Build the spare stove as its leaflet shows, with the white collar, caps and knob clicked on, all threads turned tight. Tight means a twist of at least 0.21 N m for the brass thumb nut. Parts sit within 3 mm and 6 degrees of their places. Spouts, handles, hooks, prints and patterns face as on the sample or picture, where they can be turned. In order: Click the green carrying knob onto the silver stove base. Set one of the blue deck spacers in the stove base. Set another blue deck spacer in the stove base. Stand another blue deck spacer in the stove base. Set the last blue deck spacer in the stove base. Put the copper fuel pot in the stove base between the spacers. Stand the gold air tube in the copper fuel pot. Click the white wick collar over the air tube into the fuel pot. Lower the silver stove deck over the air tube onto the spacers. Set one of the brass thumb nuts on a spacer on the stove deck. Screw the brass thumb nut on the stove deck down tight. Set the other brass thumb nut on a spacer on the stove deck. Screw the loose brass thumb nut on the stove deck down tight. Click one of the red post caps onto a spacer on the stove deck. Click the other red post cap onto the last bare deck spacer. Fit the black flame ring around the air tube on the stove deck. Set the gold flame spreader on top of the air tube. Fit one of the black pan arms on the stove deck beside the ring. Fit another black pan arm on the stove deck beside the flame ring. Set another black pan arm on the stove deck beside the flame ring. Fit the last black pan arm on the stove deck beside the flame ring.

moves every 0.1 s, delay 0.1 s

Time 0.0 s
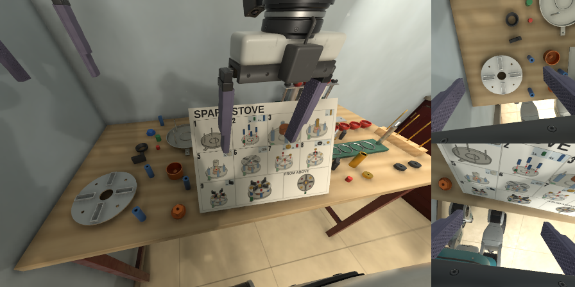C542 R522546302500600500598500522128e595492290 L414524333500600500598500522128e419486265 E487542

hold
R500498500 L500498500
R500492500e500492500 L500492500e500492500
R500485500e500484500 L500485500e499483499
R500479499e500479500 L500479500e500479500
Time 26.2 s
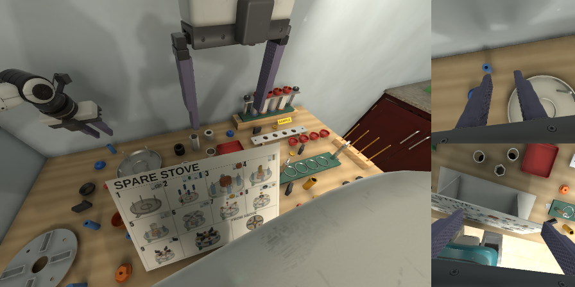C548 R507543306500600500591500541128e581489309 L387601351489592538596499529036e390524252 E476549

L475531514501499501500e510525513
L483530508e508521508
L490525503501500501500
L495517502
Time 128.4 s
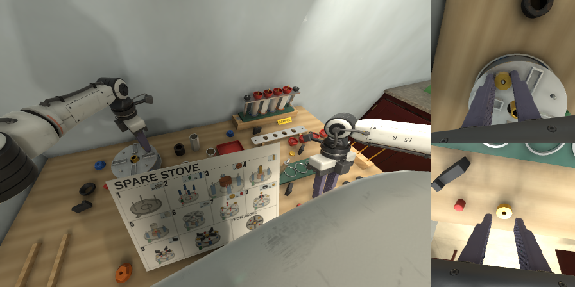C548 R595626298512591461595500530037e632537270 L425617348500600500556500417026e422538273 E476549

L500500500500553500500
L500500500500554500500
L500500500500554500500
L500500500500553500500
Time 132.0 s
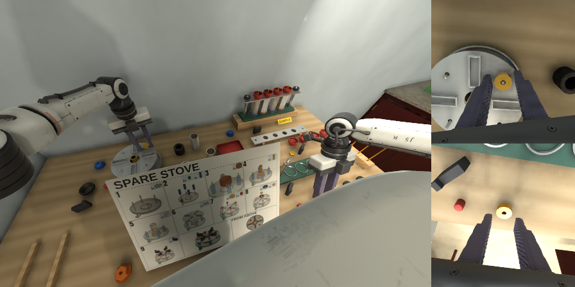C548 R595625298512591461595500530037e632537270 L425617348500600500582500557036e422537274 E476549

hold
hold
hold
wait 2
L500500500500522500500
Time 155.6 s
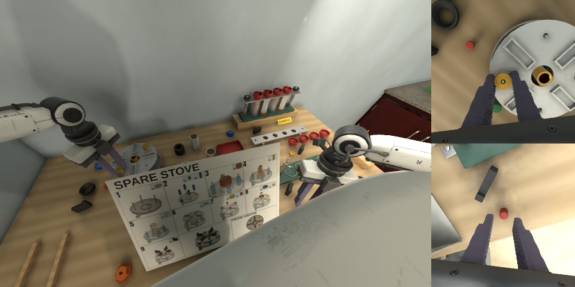C548 R576625292496598479598500478032e634542258 L410616319500600501553500585026e388526250 E476549

L500500501500553500500
L500500501500554501500
L500500501500554500500
L500500501500553500500e500501500
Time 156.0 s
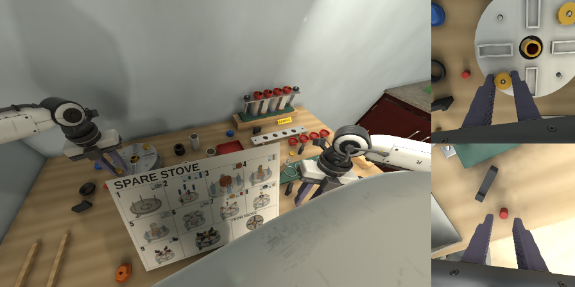C548 R576625292496598479598500478032e634542258 L410616319500600500598500519026e388528250 E476549

L500500501500553501500
L500500501500554501500
L500500501500554500500e499502498
L500500501501553500500
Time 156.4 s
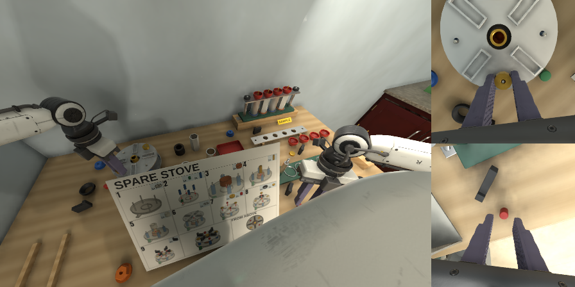C548 R576626292496598479598500478032e634542258 L410617319500600500581500442026e388529250 E476549

L500500501501553501500
L500501501500554500500e500502500
L500501501500554500500
L500500500501553501500
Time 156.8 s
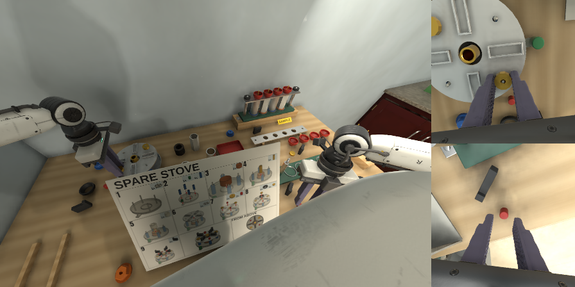C548 R576625292496598480598500478032e634542258 L410617319500600500513500401026e388530250 E476549

L500500500501553500500e499502500
L500500500500554500500
L500501500500554500500
L500501500500553500500e500500500
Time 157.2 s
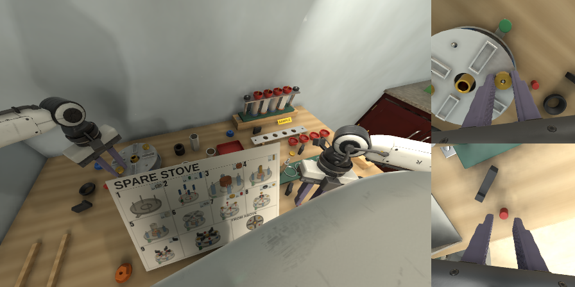C548 R576625292496598479598500478032e634542258 L410617319500600500436500423026e387531250 E476549

L500501500500553500500
L500501500500553500500
L500500500500550500510e500501500
L500500500500533500500
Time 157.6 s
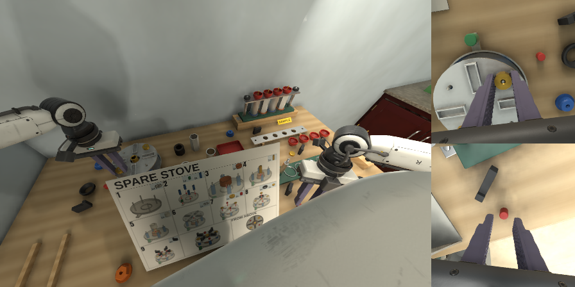C548 R576626292496598479598500478032e634542258 L410617319500600500400500492026e387532249 E476549

L500500500500514500500
L500500500500504500500
hold
hold
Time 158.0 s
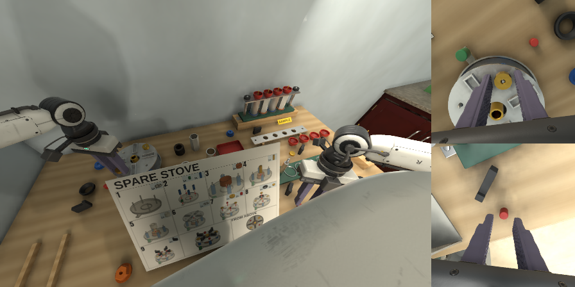C548 R576625292496598479598500478032e634542258 L410617319500600500401500514036e387531249 E476549

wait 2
L500500500500477500500
L500500500500455500500
L500500500500447500500e501496501
L500500500500447500500
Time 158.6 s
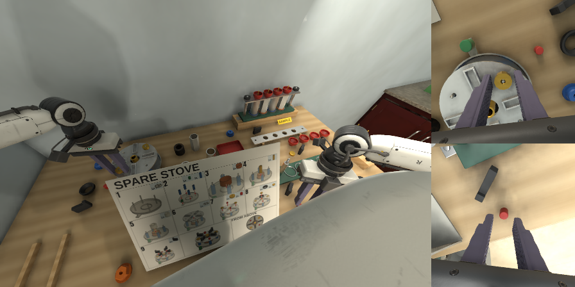C548 R576625292496598479598500478032e634542258 L410617319500600500404500471036e387531249 E476549

L500500500500447500500
L500500500500446500500e500497499
L500500500500446500500
L500500501500447500500
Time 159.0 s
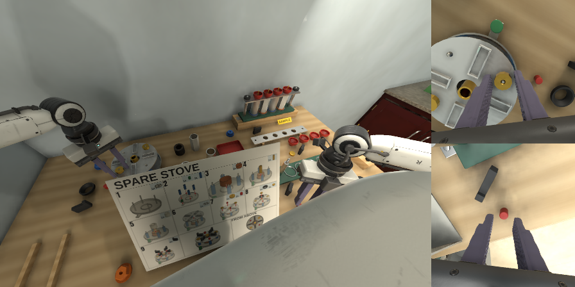C548 R576625292496598479598500478032e634542258 L410617319500600501456500410036e387530250 E476549

L500500500500447500500e501497501
L500500500500447500500
L500500500500447500500
L500500500500446500500e501498501
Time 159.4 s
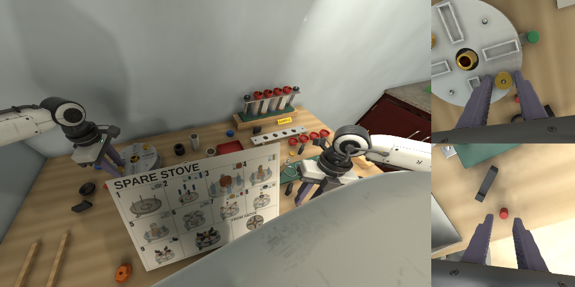C548 R576625292496598479598500478032e634542258 L410617319500600500535501406036e388530250 E476549

L500500500500446500500
L500500500500447499500e501496501
L500500500500447499500
L500499500500446500500
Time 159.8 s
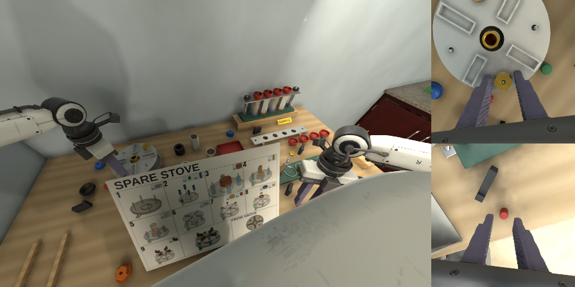C548 R576626292496598479598500478032e634542258 L410617319500600500592500462036e388528250 E476549

L500500500500446500500e501497501
L500501500500447500500
L500500500500447500500e501495500
L500500499500447500500
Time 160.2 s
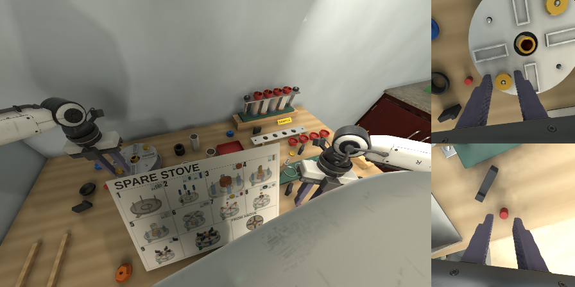C548 R576626292496598479598500478032e634542258 L410617319500600500591500542036e388527251 E476549

L500499500501447500500e500495499
L500500500500446500500
L500500500500446499500e502496502
L500501500500447499500
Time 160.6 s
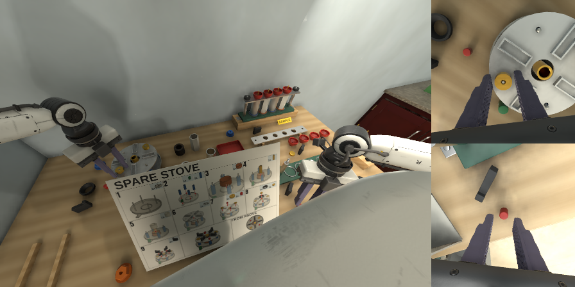C548 R576626292496598479598500478032e634542258 L410617319500600500532500595036e389525251 E476549

L500500500501447500500
L500500500501447500500e502494502
L500500500500447500500
L500500500500450499464
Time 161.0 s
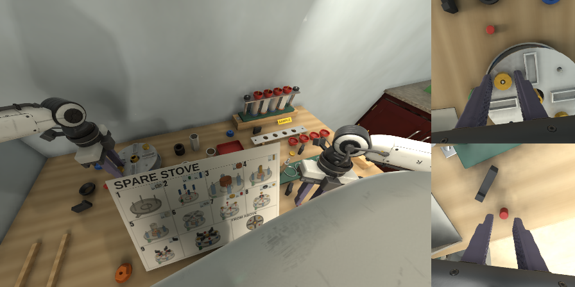C548 R576625292496598479598500478032e634542258 L410617319499600501453499588036e390523252 E476549

L500500500500467499500
L500500500500486500500
L500500500500496500500
hold
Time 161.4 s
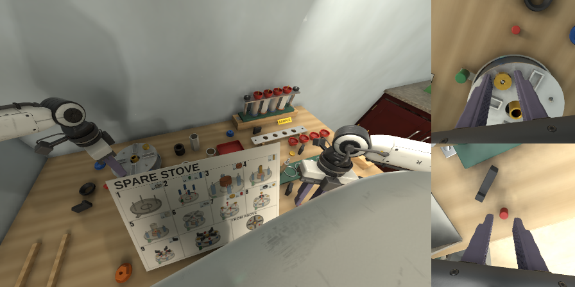C548 R576625292496598479598500478032e634542258 L410617319500600500421500562027e390523251 E476549

hold
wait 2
L500500500500523500500e500498499
L500500500500545501500
L500500500500553501500
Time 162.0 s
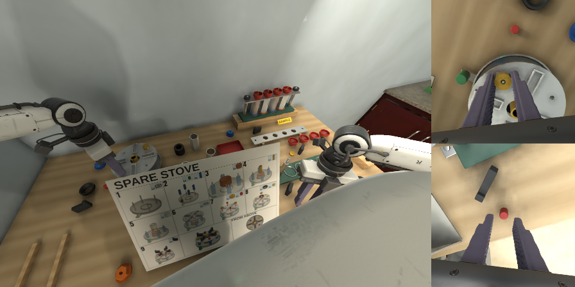C548 R576626292496598479598500478032e634542258 L410617319500600500438500579026e390523251 E476549

L500500500500553500500e499504500
L500500500500553500500
L500500500500554500500
L500500500500554500500e499502499
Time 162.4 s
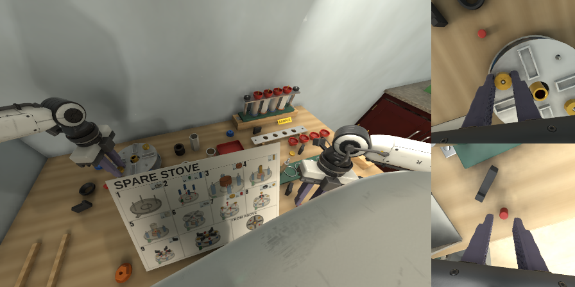C548 R576625292496598479598500478032e634542258 L410617319500600500515500599026e389526251 E476549

L500500500500553500500
L500500500500553501500
L500500500500554501500
L500500500500554500500e499502499
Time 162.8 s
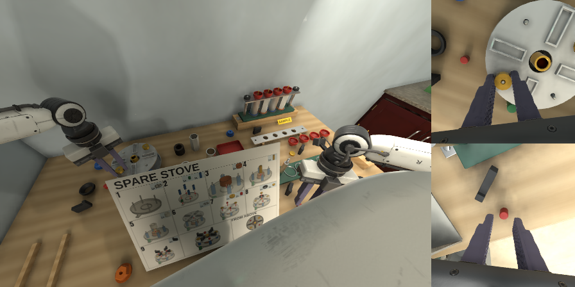C548 R576625292496598479598500478032e634542258 L410617319500600500582500557026e388527250 E476549

L500500500500554500500
L500500501500553501500
L500500501500553501500e500500499
L500500500500554501500
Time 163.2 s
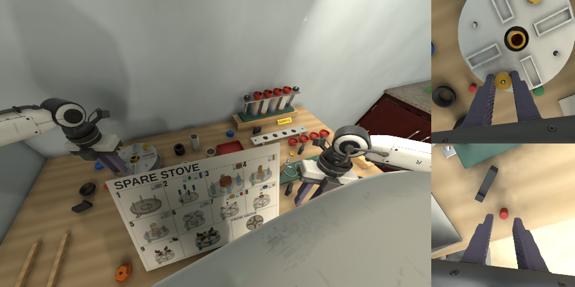C548 R576626292496598479598500478032e634542258 L410617319500600500598500479026e388528250 E476549

L500500500500554501500
L500500500500553501500e500501500
L500500500500553501500
L500500501500554501500
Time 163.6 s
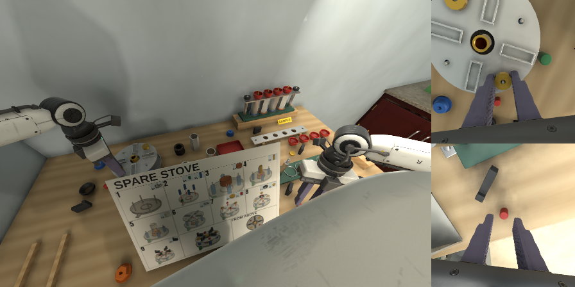C548 R576625292496598479598500478032e634542258 L410617319500600500552500414026e388529250 E476549

L500500501500554500500e499502498
L500500500501553500500
L500500500501553500500
L500500500500554500500e500501500
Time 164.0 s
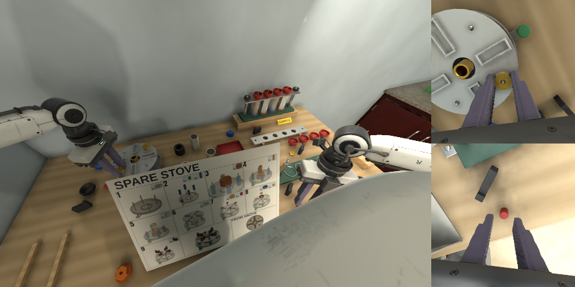C548 R576626292496598479598500478032e634542258 L410617319500600500473500404026e387531250 E476549

L500500500500554500500
L500500500500553500500
L500500500500553500500e500500500
L500500500500554500500
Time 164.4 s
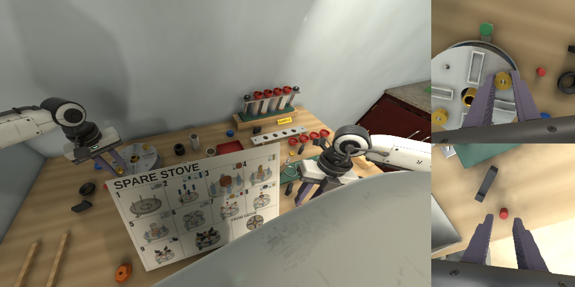C548 R576625292496598479598500478032e634542258 L410617319500600500411500454026e387531250 E476549

L500500500500550500510
L500500500500533500500
L500500500500514500500
L500499500500504500500
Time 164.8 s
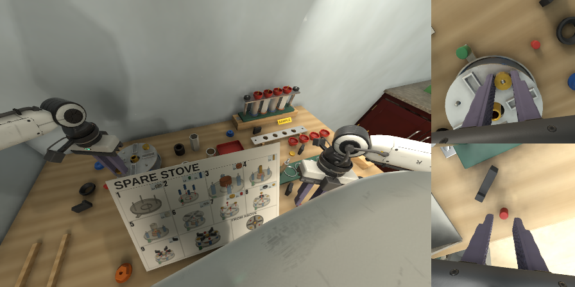C548 R576626292496598479598500478032e634542258 L410617319500600500401500513026e387533249 E476549

hold
L500500500
hold
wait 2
L500500500500477500500e500497499
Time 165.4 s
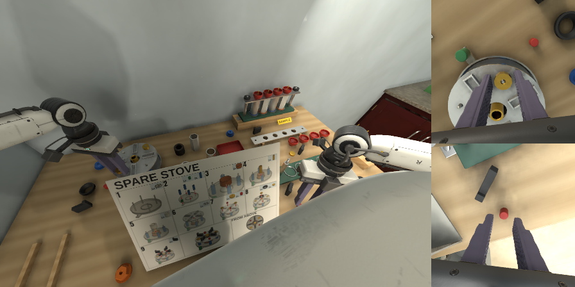C548 R576626292496598479598500478032e634542258 L410617319500600500401500514036e387533249 E476549

L500500500500454500500
L500500501500447500500e501497501
L500500500500447500500
L500500500501447500500e500496500
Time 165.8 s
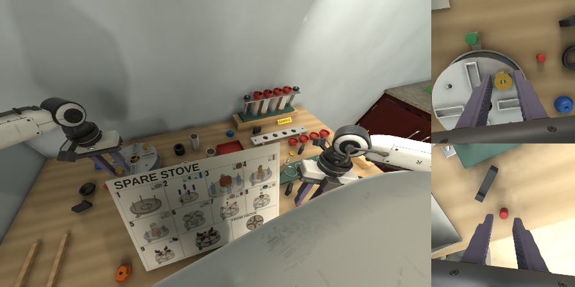C548 R576626292496598479598500478032e634542258 L410617319500600500412500452036e387532250 E476549

L500501500500447500500
L500499500500446500500
L500499500500446500500e500497499
L500500500500447500500
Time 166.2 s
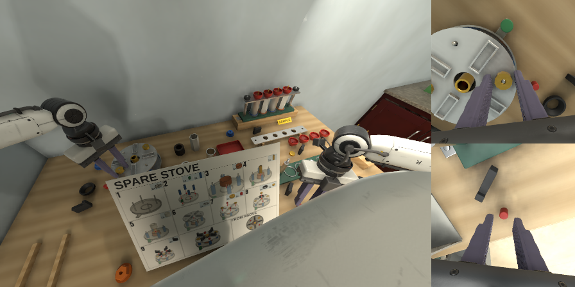C548 R576626292496598479598500478032e634542258 L410617319500600500475500403036e387530250 E476549

L500500500500447500500e501497501
L500500500500447500500
L500500500500447499500e500496499
L500501500500446499500
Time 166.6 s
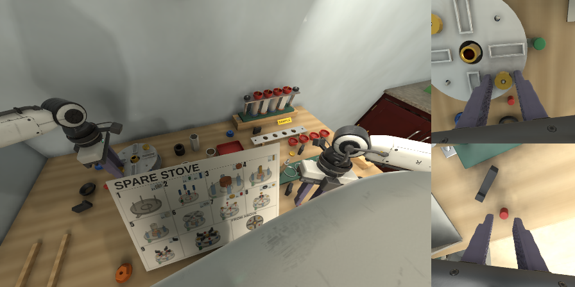C548 R576626292496598479598500478032e634542258 L410617319500600500553500415036e388529250 E476549

L500500500500446500500
L500500500500447500500e501497501
L500500500500447500500
L500499500500447500500e501494500
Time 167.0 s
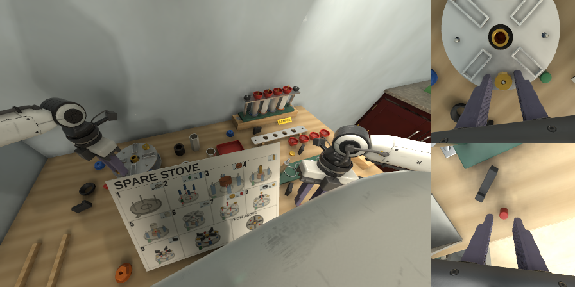C548 R576625292496598479598500478032e634542258 L410617319500600500598500481036e388528250 E476549

L501500500500446500500
L501500500500446500500
L500500500500447499500e500497499
L500500500501447499500
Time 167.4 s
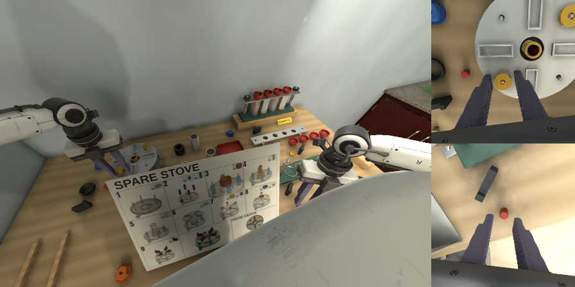C548 R576626292496598479598500478032e634542258 L410617319500600500581500559036e389527251 E476549

L500500500500447500500
L500500500500447500500e502496502
L500500500500446500500
L500500500500446500500e502494501
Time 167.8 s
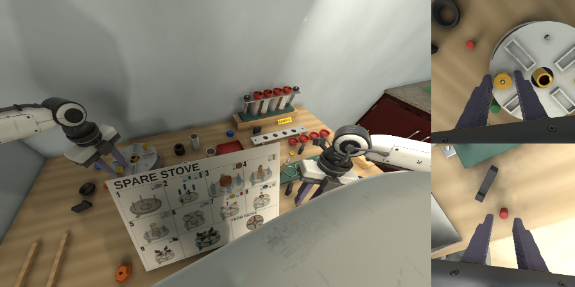C548 R576625292496598479598500478032e634542258 L410617319500600500512500599036e389525251 E476549

L500500500500447499500
L500499500501447499500
L499500500500450500464e501496500
L499500500500467500500
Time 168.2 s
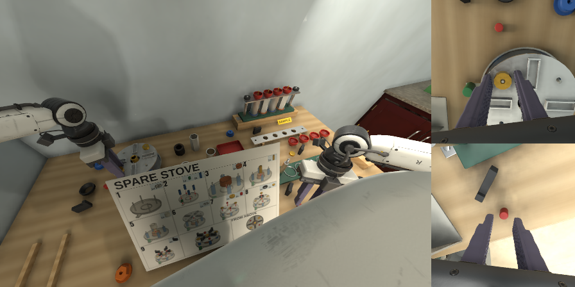C548 R576626292496598479598500478032e634542258 L410617319500600501436500577036e390523251 E476549

L501500500500486500500
L500500500500496500500
hold
L500500500
